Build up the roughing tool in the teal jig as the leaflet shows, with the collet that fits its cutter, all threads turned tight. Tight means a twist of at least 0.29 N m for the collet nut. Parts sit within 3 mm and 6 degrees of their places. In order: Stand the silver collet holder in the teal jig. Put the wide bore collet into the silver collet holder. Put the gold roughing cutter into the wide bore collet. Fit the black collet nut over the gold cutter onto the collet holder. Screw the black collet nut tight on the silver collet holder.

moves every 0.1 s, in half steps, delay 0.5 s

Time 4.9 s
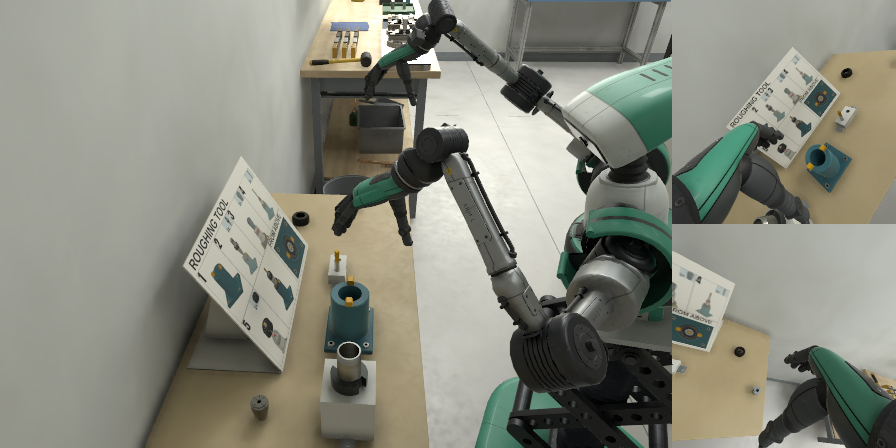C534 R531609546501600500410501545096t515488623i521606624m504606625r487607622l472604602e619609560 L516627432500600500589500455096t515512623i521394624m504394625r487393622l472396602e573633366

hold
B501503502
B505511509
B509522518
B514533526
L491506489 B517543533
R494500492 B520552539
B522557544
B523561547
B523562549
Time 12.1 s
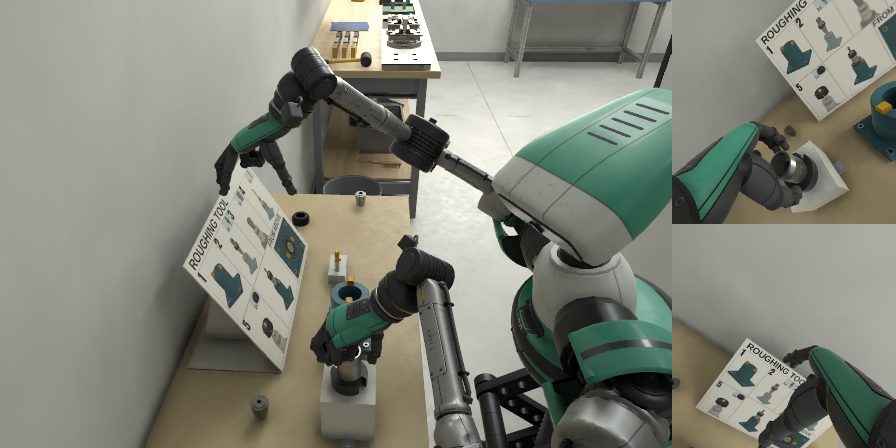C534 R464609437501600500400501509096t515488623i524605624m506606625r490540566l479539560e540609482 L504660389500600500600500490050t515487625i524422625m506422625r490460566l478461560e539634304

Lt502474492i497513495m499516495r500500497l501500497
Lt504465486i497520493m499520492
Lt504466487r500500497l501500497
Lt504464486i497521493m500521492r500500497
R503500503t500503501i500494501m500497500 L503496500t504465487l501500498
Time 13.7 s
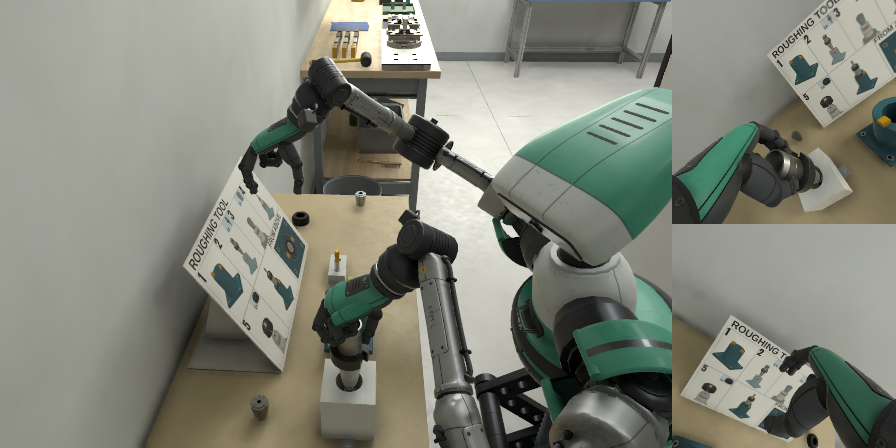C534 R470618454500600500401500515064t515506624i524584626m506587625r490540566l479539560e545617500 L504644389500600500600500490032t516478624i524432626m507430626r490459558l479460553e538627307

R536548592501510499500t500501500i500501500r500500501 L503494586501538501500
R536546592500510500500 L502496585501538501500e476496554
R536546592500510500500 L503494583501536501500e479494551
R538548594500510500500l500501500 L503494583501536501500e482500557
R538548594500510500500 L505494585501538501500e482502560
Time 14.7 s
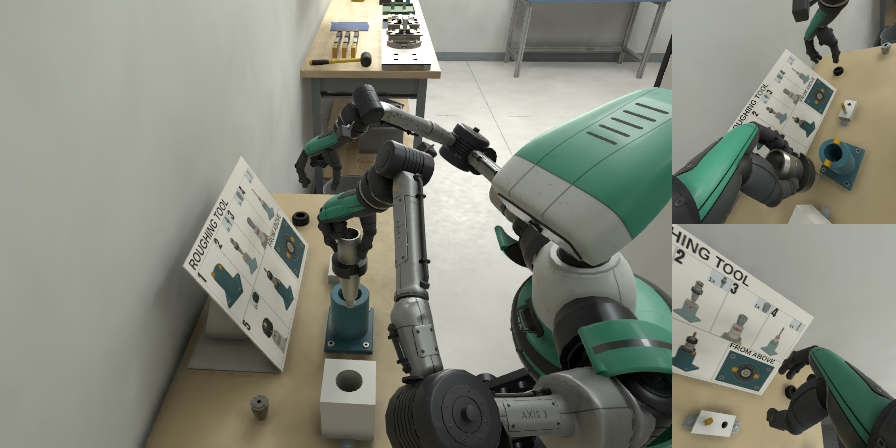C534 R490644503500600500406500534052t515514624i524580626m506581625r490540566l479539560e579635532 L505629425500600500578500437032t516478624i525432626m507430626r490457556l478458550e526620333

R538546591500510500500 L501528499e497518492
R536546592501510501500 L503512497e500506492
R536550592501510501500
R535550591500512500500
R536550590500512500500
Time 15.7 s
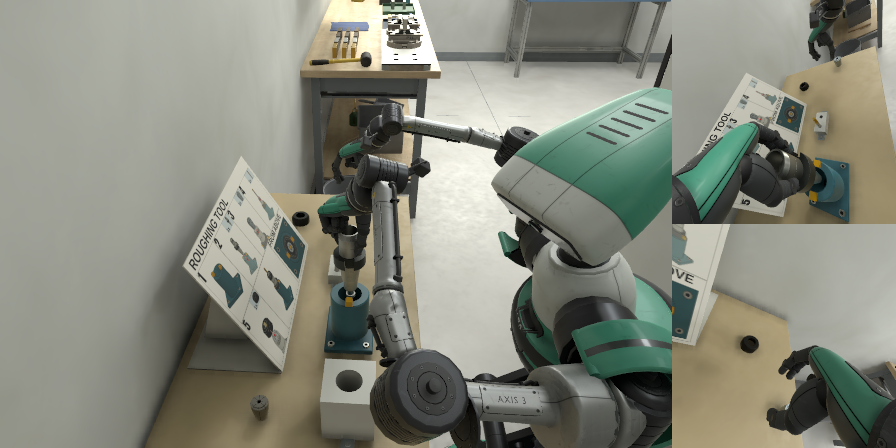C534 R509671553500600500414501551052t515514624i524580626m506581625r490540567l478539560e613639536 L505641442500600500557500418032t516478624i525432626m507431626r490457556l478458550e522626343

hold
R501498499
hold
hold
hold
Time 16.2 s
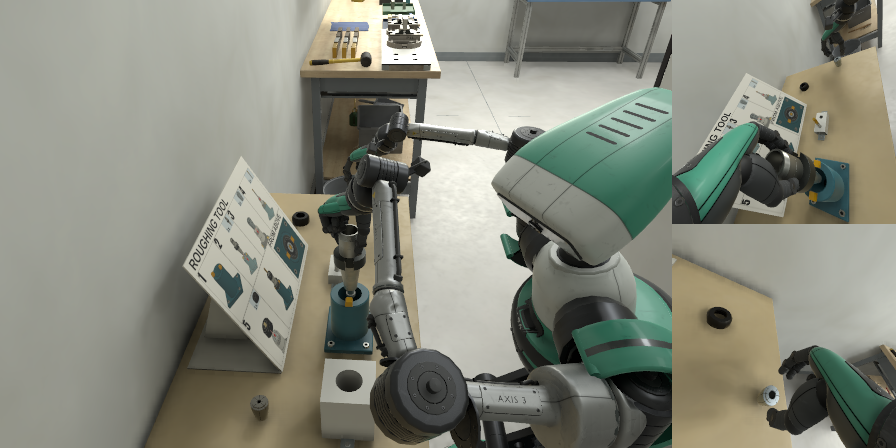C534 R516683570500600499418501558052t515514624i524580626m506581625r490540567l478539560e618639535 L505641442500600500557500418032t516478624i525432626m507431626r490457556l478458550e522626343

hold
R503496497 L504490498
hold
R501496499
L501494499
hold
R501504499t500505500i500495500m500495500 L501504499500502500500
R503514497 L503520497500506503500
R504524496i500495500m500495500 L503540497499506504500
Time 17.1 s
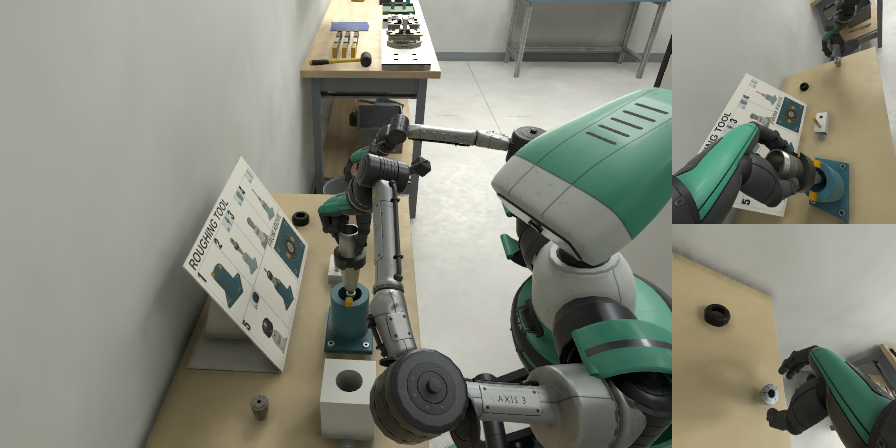C534 R516684570500600500418500558052t515514624i524580626m506581625r490540567l478539560e618639535 L505640442500600500557500418032t516478624i525432626m507431626r490457556l478458550e522626343

R501528496t500504500i500494500m500495500 L503552497
R501526499t500504500i500494500m500495500 L501556499
R500518500i500494500m500495500 L501554499
R503510500t500504500i500494500m500495500 L503544500
Rt500504500i500494500m500495500 L503530500
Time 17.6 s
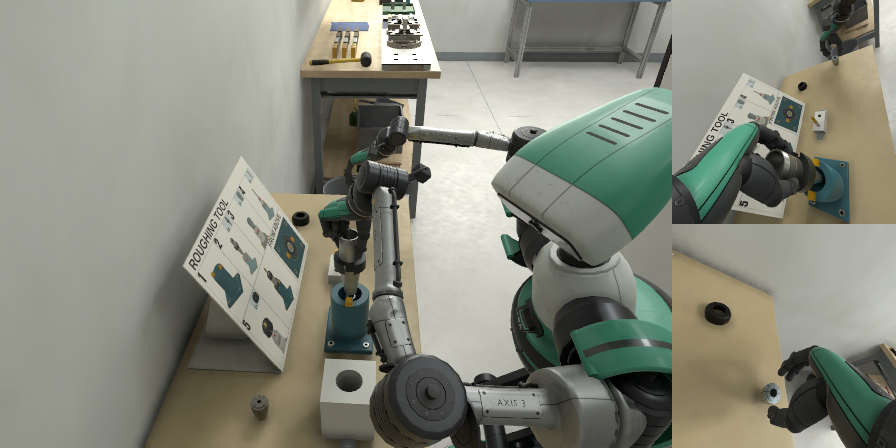C534 R516686570500600500418500558044t515518624i524576626m506576625r490540567l478539560e618639535 L505644442499600500555500417032t516478624i525432626m507431626r490457556l478458550e522628342

Rt499504500i500494500m500495500 L503516500
Rt499505500i500499500m500495500 L501508499
Rt500499500m500495500 L501502499
Rt501503499i499495499m500499499
Rt501508498i499492498m500497498r500500498l500500498
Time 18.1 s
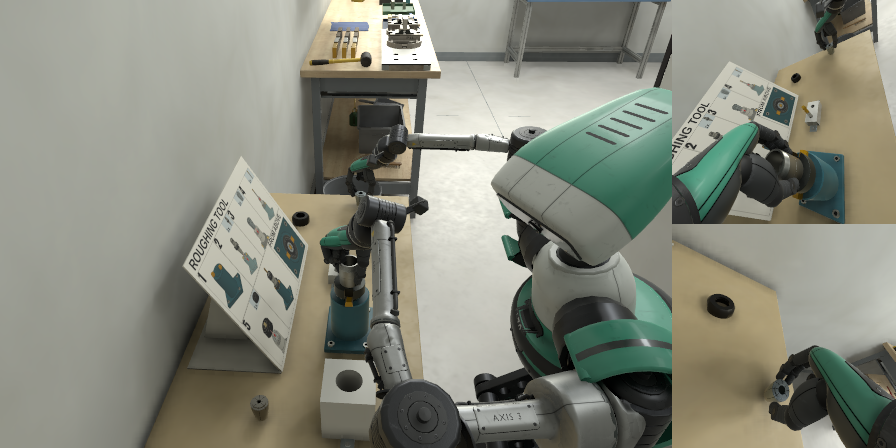C534 R516691569500600500418500558030t516523624i524567626m506569625r490540567l478539560e619639535 L505659442498600499555500416032t516478624i525432626m507431626r490457556l478458550e521636340

Rt501512497i499492498r500500497l501500497
Ri499494498m500497499r500500497
R500488500t501511498i499494498r500500497l501501497 L501506499t502481495i498511497m499510497
R500468500i499493498r500500497 L501504499t500501500i500501500m500501500
R498448482500498500500t501511498r500500497l500500498e503506500 L501502499i500499500m500499500e501494499
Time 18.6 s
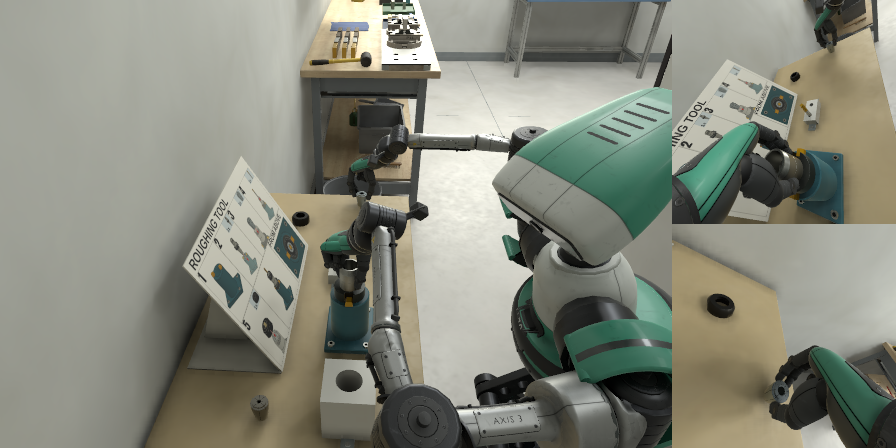C534 R516691569500600500418500558027t515523625i524565626m506564625r490540566l478539560e619638535 L505661442498600500555501416032t516478624i525432626m507431626r490457556l478458550e521637339

R497436448500496500500m500496499r500500497l500500498 L501500499t500501500i500498500m501498500
R495434418500492500500t502512497i498492498l500500498 L501490499t500501500i500498500m500498500
R495444401500492500500t502514497i498491498m500495498r500501497l500501498 L501476499t500502500i500497500m500498500
R492454393500492500500l500501498 L501452499t500506499i499491499m500492499r500502504l500501503
R492460390500492500500r500501498l500501498 L500430500t500510500i499487499m500488499r500501503
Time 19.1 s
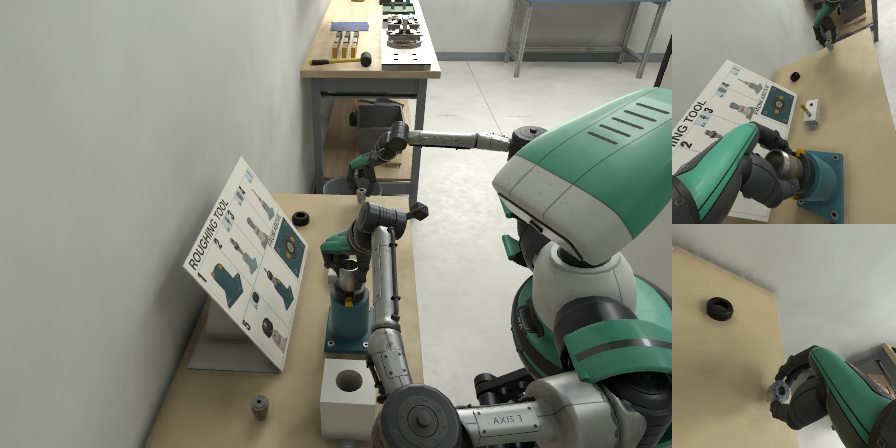C534 R516687569500600500418500558025t515524624i524564626m506564625r490540562l479540555e619638535 L505661442498600500555501416034t516480624i525431626m506430626r490457556l478458550e521637339

R493464388499490499500r500501498 L497422483500494500500r500502507l501502506
R492466387499490499500 L495430451500484500500r500500504l501501503
R492466384499492499500 L491448420500476500500r500500504l501502503e517474447
R492464384500492500500r499502499 L488468403500474500500r500500502l501501503e524484429
R492464387500492500500 L486482396499474499500r500500502
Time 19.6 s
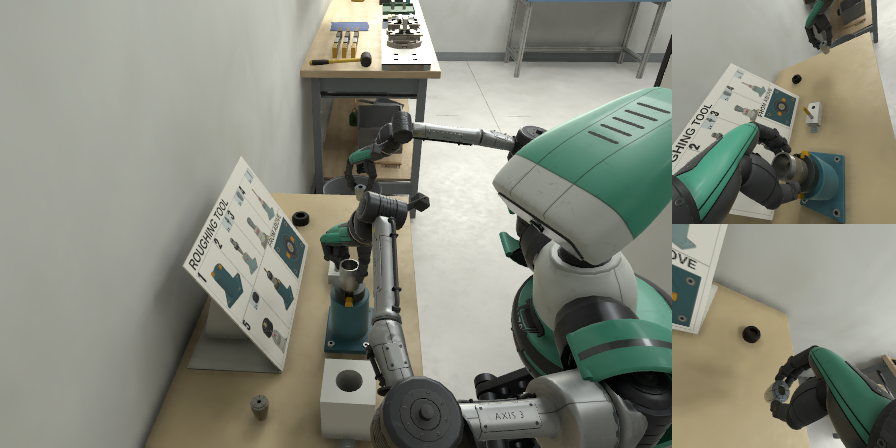C534 R514673546499600500415499552024t515525624i524564626m506564625r490541558l478541552e620638534 L505655441498600499555500416046t515484624i524424626m507423625r490458558l478459552e522634340

R492462387499490499500 L489486396500474497500r500500502
R493464388499490499500 L489492396500474497500r500501501l500500501
R492464390499492499500 L486492396499474499500r500501501
R492464390499492499500e404490488 L486492396500474500500r500501501
R492462387500490500500 L488492394499474499500e548502435
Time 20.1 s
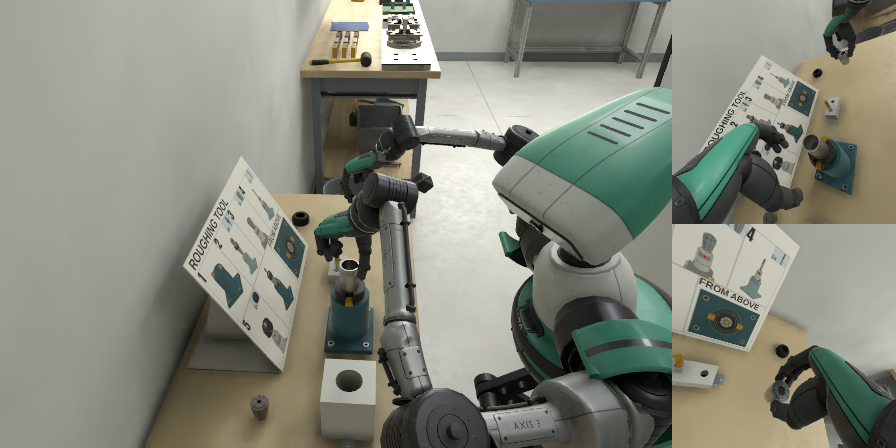C534 R511664517499600501411499546024t515525624i524564626m506564625r490542556l478541551e612639536 L503641424498600499568501427061t515491624i524416625m507415625r490459564l479461558e525628331

R493460388500490500500 L488492394499474499500
R493460388497492500500 L486490396499474499500
R495462390499492499500 L488492397499474499500
R493464388500492500500e415452447 L488492397500474500500
R492468390500490500500e432434444 L489492398500476500500
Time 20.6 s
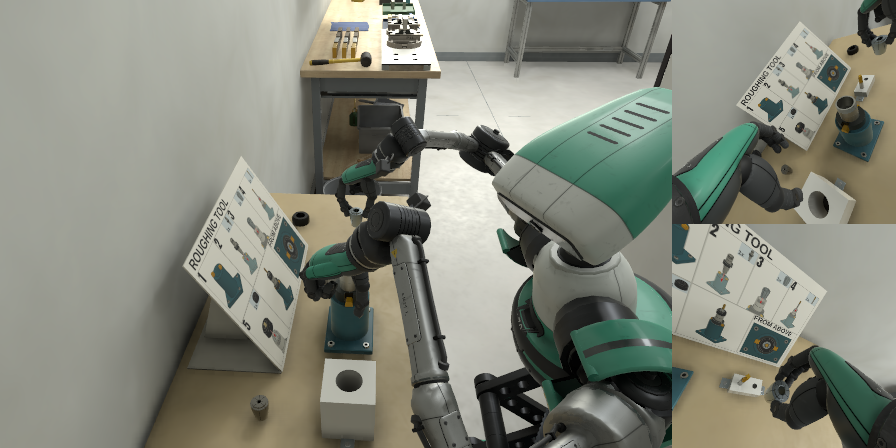C534 R509655488500600500408500538024t515525624i524564626m506564625r490543556l478542551e590638535 L499638397499600500584501445061t515491624i524416625m507415625r490460566l479461559e534630311

R493472391499490501500e450428442 L491492405499476499500
R495484410e463440449 L492492421499480499500
R497500436500496500500e478460465 L494496445500486500500
R498506465e490476479 L496496469499492501500
R500504486 L497498489
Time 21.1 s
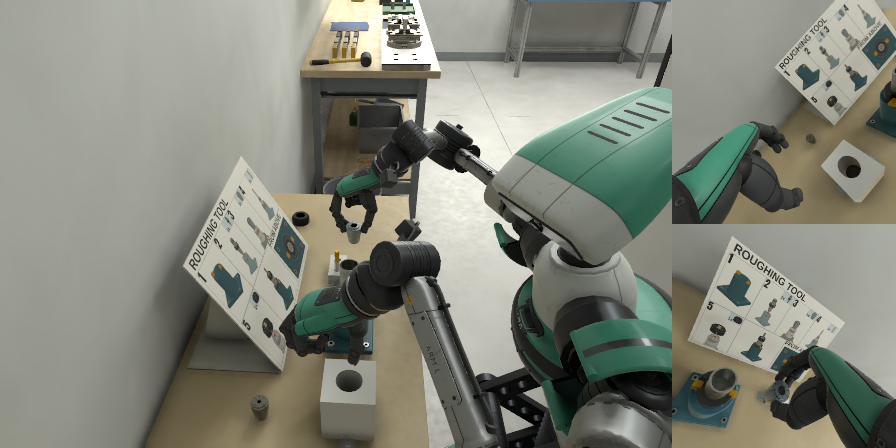C534 R506645458500600500405500531024t515525624i524564626m506564625r490543556l478542551e565630524 L495636370500600500594500467061t515491624i524416625m507415625r490460566l479461559e548632296

hold
R500498503499498501500 L501498501
hold
hold
R497504503497500500500
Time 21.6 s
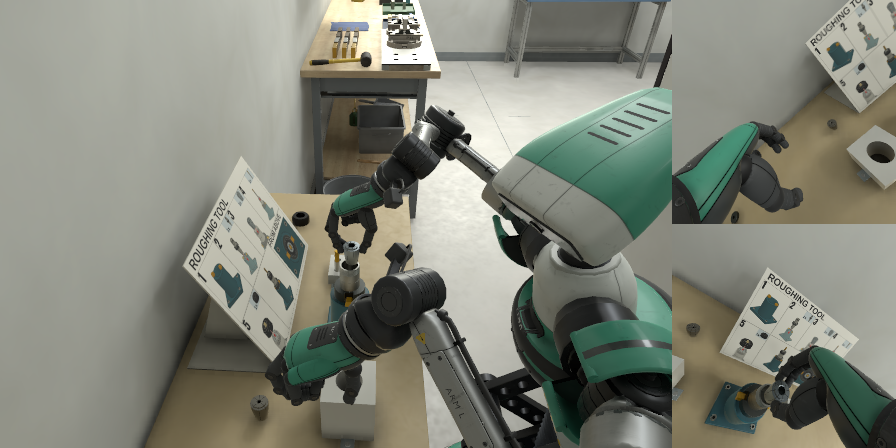C534 R505643440500600501404500527024t515525624i524564626m506564625r490543556l478542551e555616512 L493635354500600500598500479061t515491624i524416625m507415625r490460566l479461559e557634290

R494512506494500503500
R496522507
R499530504
R500528500
R501522499
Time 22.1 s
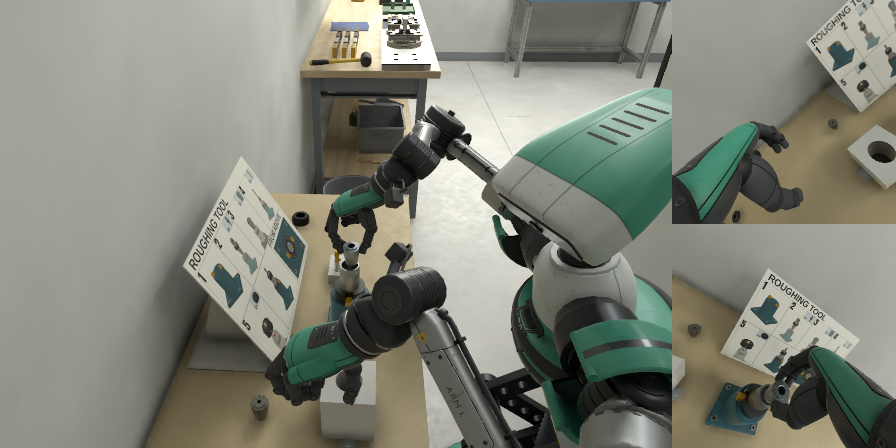C534 R505643440500600500403500526024t515525624i524564626m506564625r490543556l478542551e556616513 L493635354500600500598500479061t515491624i524416625m507415625r490460566l479461559e557634290

R500514500
R500508500
hold
hold
hold
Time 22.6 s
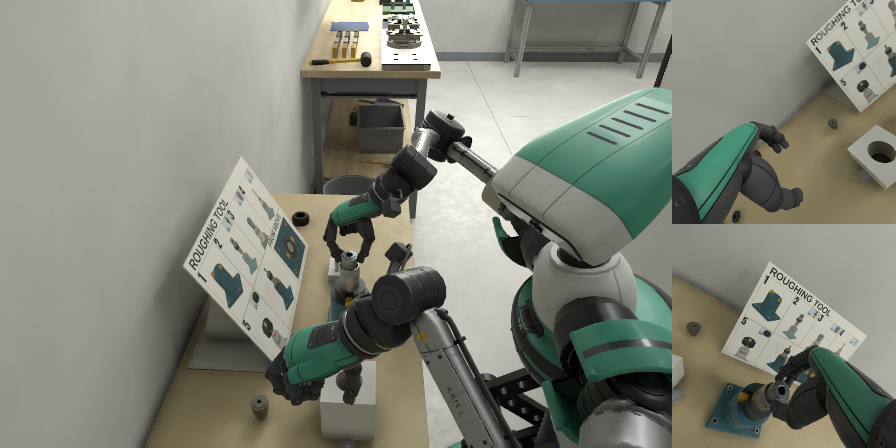C534 R504650441498600498403499526024t515525624i524564626m506564625r490543556l478542551e556620515 L493635354500600499598500479061t515491624i524416625m507415625r490460566l479461559e557634290

R500500500500504500500t501507499i499495499m500498499
R500496500500506500500t500499500i500499500m500499500
R503478500i500501500m500501500
R503462506t500499500i500502500m500502500
R505466532501496501500t500499500i500503500m500503500
R507484562501492501500t500495500i500509499m500508500r500499504l500499502
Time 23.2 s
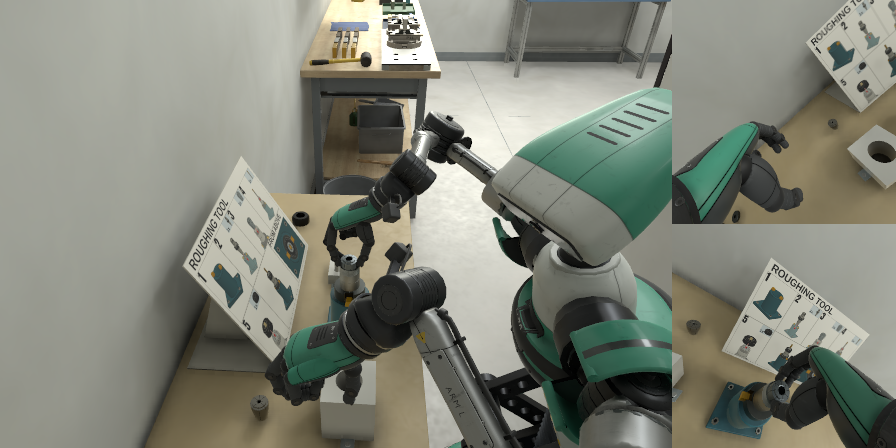C534 R504652441498600498403499526024t515525624i524564626m506564625r490543556l478542551e556621515 L493635354500600499598500479061t515491624i524416625m507415625r490460566l479461559e557634290

R509514583501490501500t501493500i500511499m500510500l501498505
R509540589503490503500t501495500r500498507l500499504 L500498503
R502554588503490503500t500498500i500504500r500500504
R494554585503490503500r500501503l500500502
R484554584503490503500r500500502
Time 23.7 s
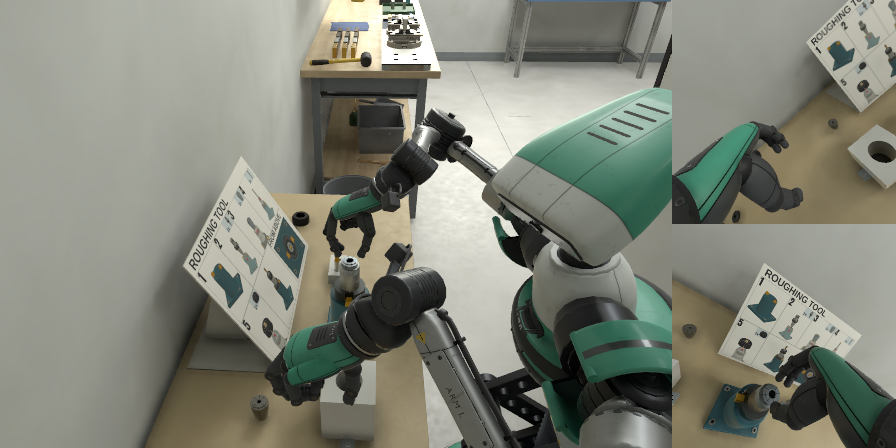C534 R504646444498600498404498528029t514523624i524566626m506566625r490543556l478542551e558619516 L493635354500600500598500479061t515491624i524416625m507415625r490460566l479461559e557634290

R475556581503490503500r500500502
R471556574501490501500l501500502
R472552562501492501500r500499501
R480544542503494503500r500499501
R489532520500496503500l500499501
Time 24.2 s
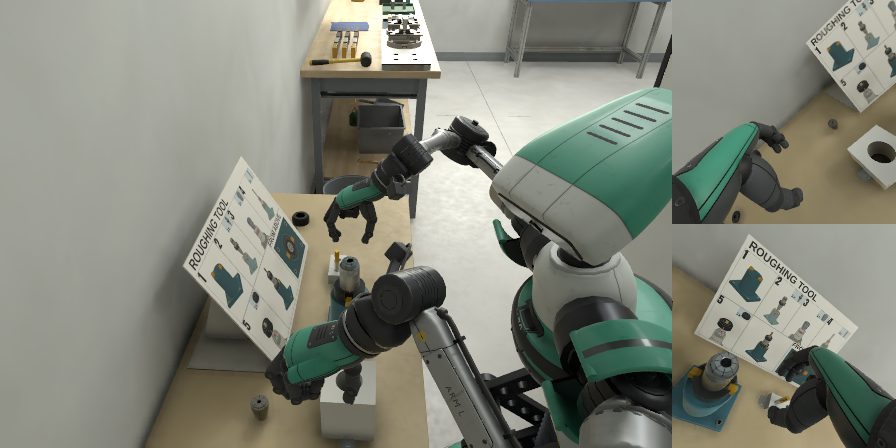C534 R505656466496600499402496518045t515517624i524577625m506576625r490542563l478540556e577631531 L493635354500600500598500479061t515491624i524416625m507415625r490460566l479461559e557634290

R496516507r500499501
R500506503
hold
hold
R501508499t500503500i500497500m500498500
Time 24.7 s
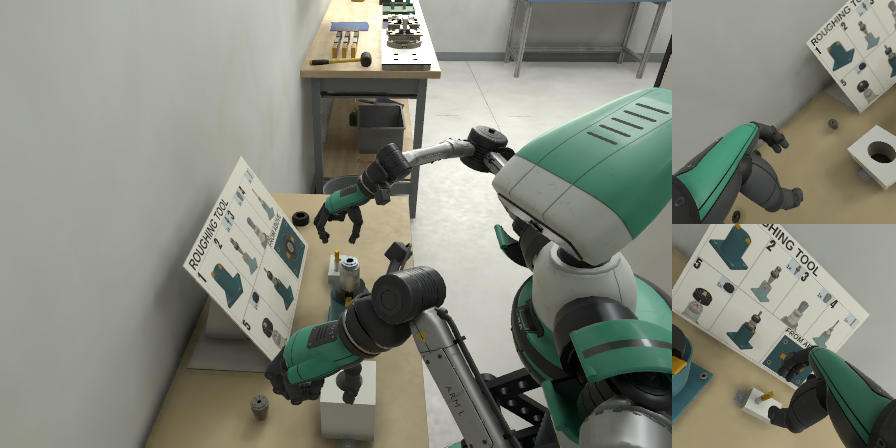C534 R499670483495600501401494510045t515517624i524577626m506576625r490541565l479540559e591638535 L493635354500600499598500479061t515491624i524416625m507415625r490460566l479461559e557634290

R501516499t500505500i500495500m500495500
R501524499t500505500i500494500
R501526499t500505500i500494500m500495500
R501530499t500504500i500494500m500495500
R500530500t500504500i500494500m500495500
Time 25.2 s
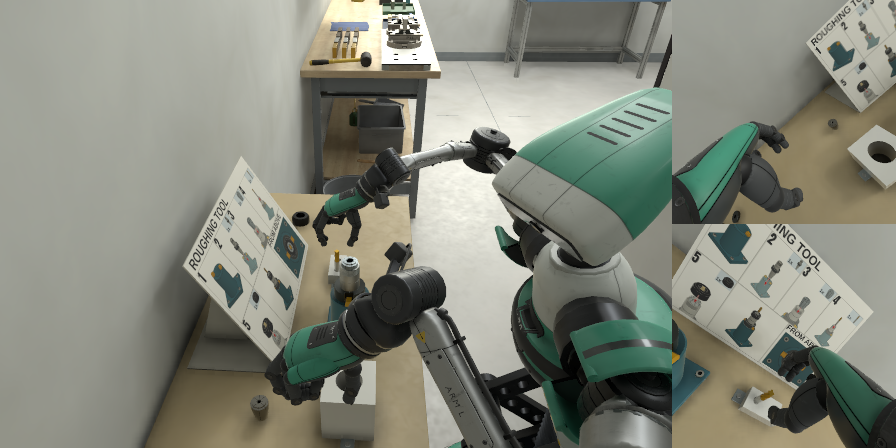C534 R499672484494600500401494509045t515517624i524577626m506576625r490540566l478539559e592639536 L493635354500600499598500479061t515491624i524416625m507415625r490460566l479461559e557634290

R500530500t500505500i500494500m500495500
R500528500t500505500i500494500m500495500
R500524500t500505500i499494500m500495500
R500518500t500505500i499494500m500495500
R500512500t500505500i500494500m500495500
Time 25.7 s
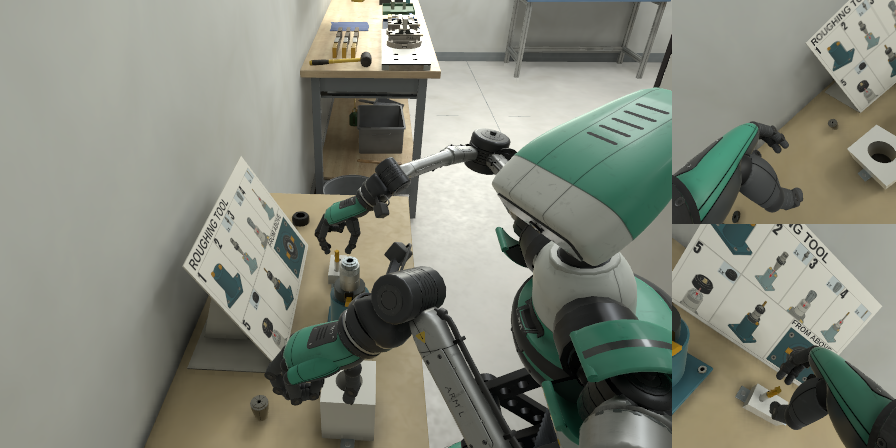C534 R499678484494600500401494510031t515523625i524569626m506569625r490540566l478539559e593640536 L493635354500600499598500479061t515491624i524416625m507415625r490460566l479461559e557634290

R500508500t500505500i500494500m500495500
Rt500505500i500494500m500495500
Rt500505500i500499499m500495500
Rt500500499m500495500
Rt500502499i499498499m500497500
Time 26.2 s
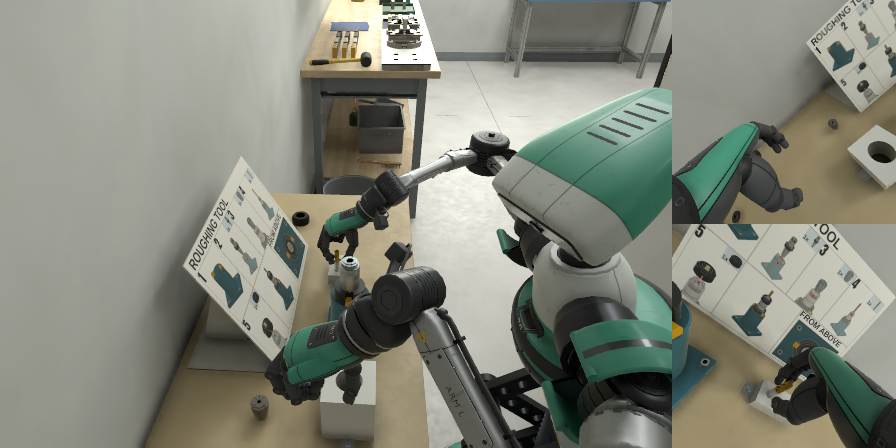C534 R499685484494600500401494509015t515530625i524559626m506561625r490540566l478539559e593641536 L493635354500600499598500479061t515491624i524416625m507415625r490460566l479461559e557634290

Rt501507498i499493499m500499499r500500499
Rt501512497i498491498m500498498r500500497l501500497
R501498499t501512497
R501484499m500497498r500500497
R501464501m500496498r500500497l501501497
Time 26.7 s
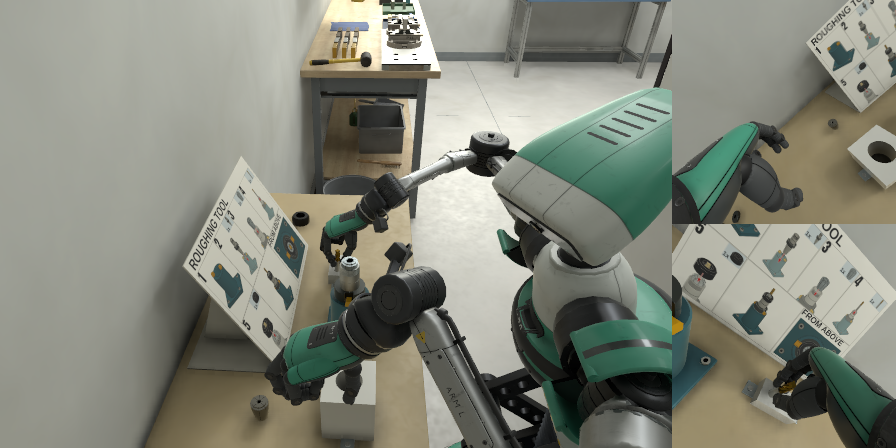C534 R499686484494600500401494510005t515535625i524556626m506554626r490540566l478539559e593642536 L493635354500600499598500479061t515491624i524416625m507415625r490460566l479461559e557634290

R501438501t502510497
R503418497t502511497r500500497l501501498e490480499
R505404480t502512496i498492497m500495497r500501497l500500498e476470496
R509398462t502513496i498491497l500500498
R511404445r500501497
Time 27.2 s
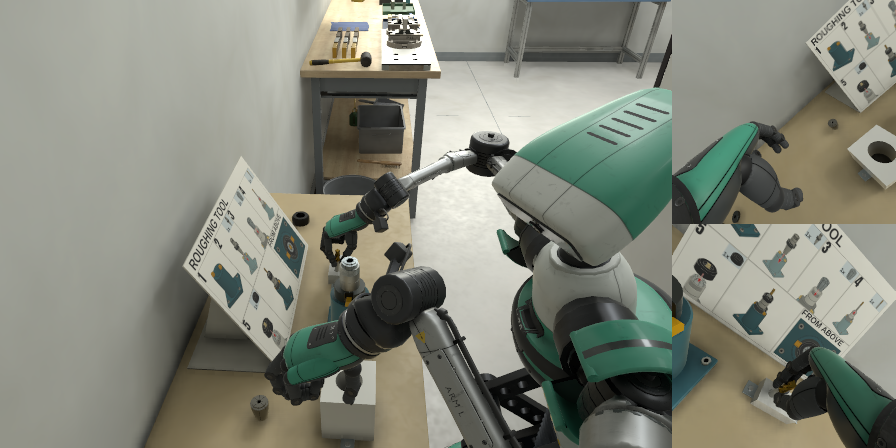C534 R499685484494600500401494510003t514537624i524554626m506554625r490540563l479539557e593641536 L493635354500600499598500479061t515491624i524416625m507415625r490460566l479461559e557634290

R511408433l500501498
R512414426r500501498
R515416420
R515422418
R516430413t503513495r499502499l500501500
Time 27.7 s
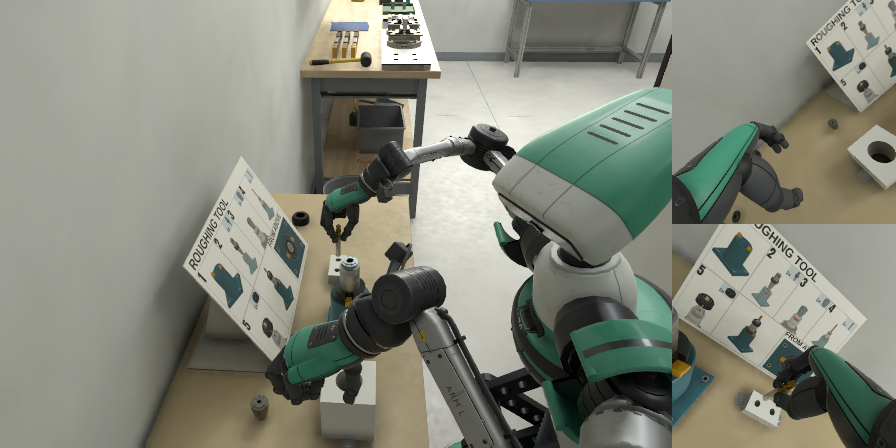C534 R500664480493600500401493510002t514537624i524554626m507554625r490540559l479540553e589636535 L493635354500600499598500479061t515491624i524416625m507415625r490460566l479461559e557634290

R515446409
R513462411e448450445
R510488432
R506508459
R502512483
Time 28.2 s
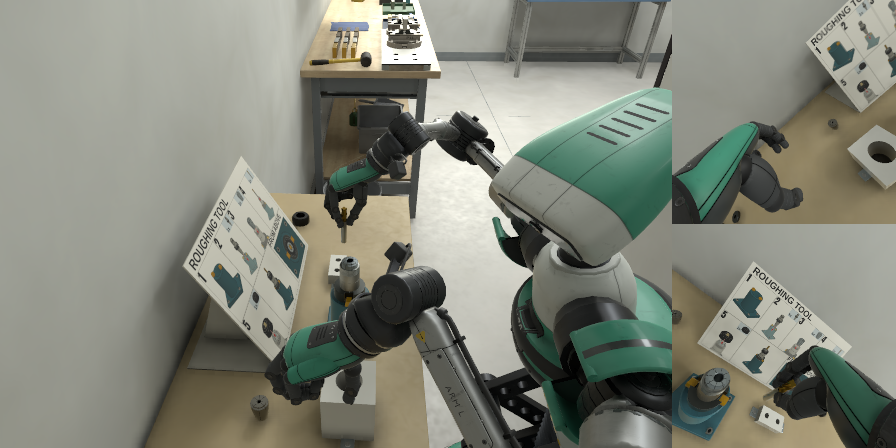C534 R503641461494600500401494510002t514537624i525554626m507554625r490541556l478541551e572625527 L493635354500600499598500479061t515491624i524416625m507415625r490460566l479461559e557634290

hold
hold
hold
hold
R500502500496498502500
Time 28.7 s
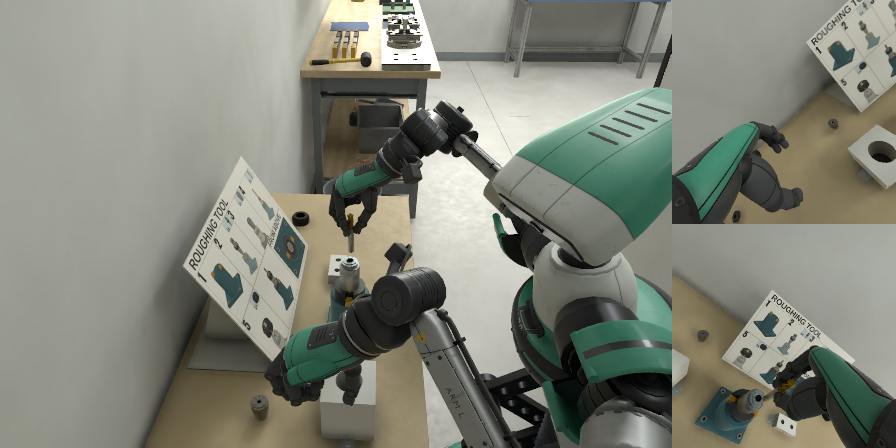C534 R505634442494600501401494510002t515537624i525554626m507554625r490543556l478542551e560615516 L493635354500600500598500479061t515491624i524416625m507415625r490460566l479461559e557633290

R497508500493498504500
R497510503
R499510501
R500510500
R501512499
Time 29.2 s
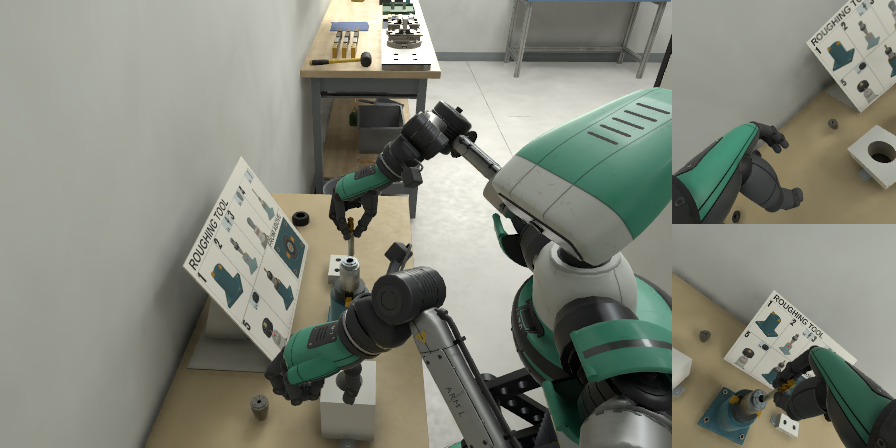C534 R505635441494600500401494510002t515537624i525554626m507554625r490543556l478542551e559615516 L493635354500600499598500479061t515491624i524416625m507415625r490460566l479461559e557633290

R500512500
R500510500
R500510500
R501510501t503512496i497490496
R501510501
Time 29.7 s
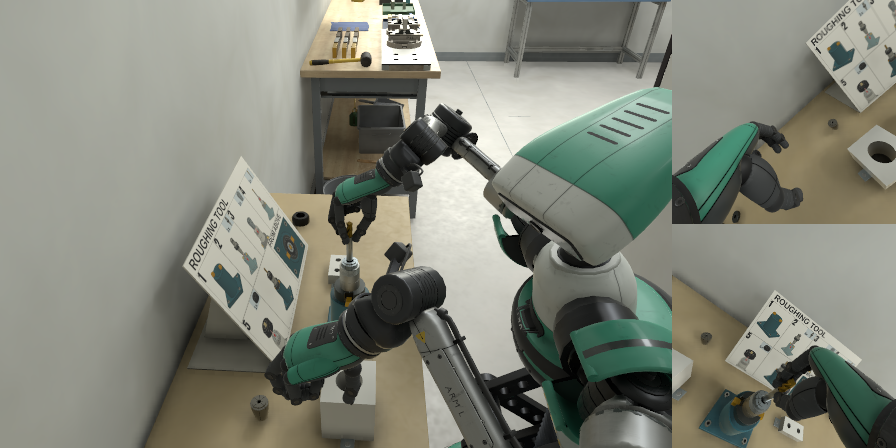C534 R505638441492600498401492509002t515537624i525554626m507554625r490543556l478542551e560617517 L493635354500600499598500479061t515491624i524416625m507415625r490460566l479461559e557633290

R500510500
R500512500
R500512500
R500510500
R500510500
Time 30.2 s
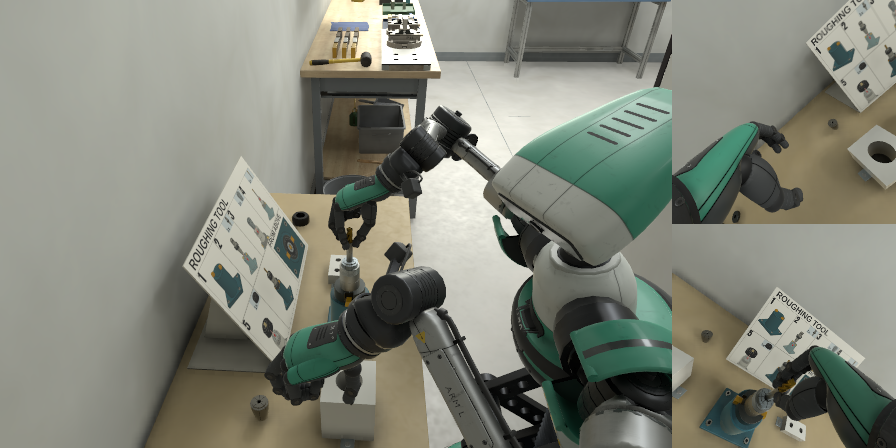C534 R505641441492600498401492509002t515537624i525554626m507554625r490543556l478542551e561619518 L493635354500600499598500479061t515491624i524416625m507415625r490460566l479461559e557634290

R500510500
R500510500
R500510500
R501512499
R500512500
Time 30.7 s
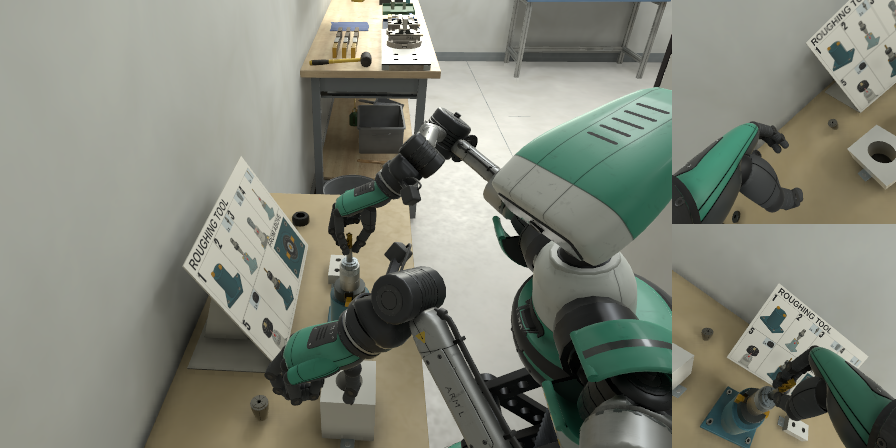C534 R505644441492600498401492509002t515537624i525554626m507554624r490543556l478542551e561620519 L493635354500600499598500479061t515491624i524416625m507415625r490460566l479461559e557634290

R500510500
R500506500
hold
hold
R500502500500504500500t502508498i498494498m499497499
